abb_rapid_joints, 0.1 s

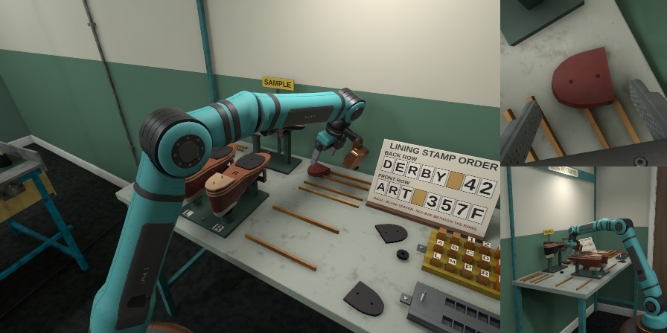R joints 33 24 78 20 79 84, 799 -383 81, 17 29 -94, 86 -51 0, 87. Camera -123 -499 611, 78 34 -52, 36 -93 -7
MoveAbsJ [32.7,23.8,78.1,20.2,79.3,84.3], vmax, fine, tool0;
g_MoveTo 86.6;

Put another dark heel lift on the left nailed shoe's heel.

MoveAbsJ [32.5,24.0,78.7,20.3,78.3,84.2], vmax, fine, tool0;
